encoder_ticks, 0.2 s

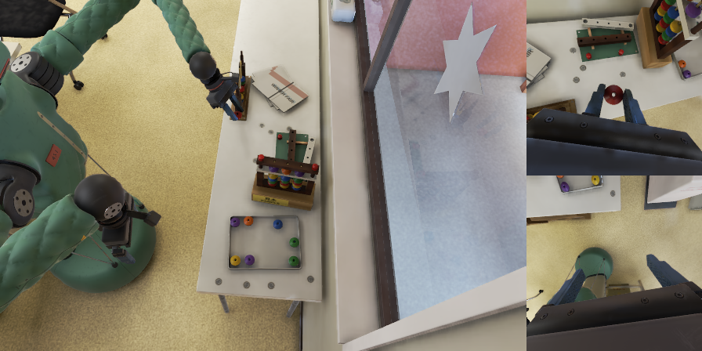R joints 7 118 20 128 128 -92 42, 470 -403 385, 0 0 -100, 0 -100 0, 110. L joints 107 50 -101 121 76 -59 44, 746 108 189, 48 -31 -82, -55 -84 0, 32. Torso joints 456. Base. Camera 731 -736 1221, 7 49 -87, 99 -10 3
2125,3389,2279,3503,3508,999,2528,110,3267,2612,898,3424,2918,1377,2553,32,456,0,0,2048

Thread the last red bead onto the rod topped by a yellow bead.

2125,3389,2280,3502,3509,998,2527,110,3284,2675,894,3427,2931,1358,2541,0,455,0,0,2048
